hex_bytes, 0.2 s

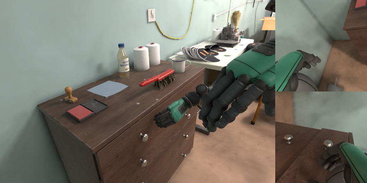R 79 473 611, -74 57 36, -44 -1 -90, 34, tips 16 23 124, 21 72 125, 4 72 125, -13 73 122, -27 75 109. L 165 174 236, 0 100 0, 100 0 7, 96, tips 15 12 123, 21 -106 124, 4 -106 125, -13 -107 122, -28 -104 102. Camera 525, -3 46 89, 100 6 0

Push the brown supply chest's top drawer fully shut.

7F17F781980080080086B7E97E47FD8008008008008008008137FC7FD800800800800800800800800800000800800800800800800800800800800800800800800800
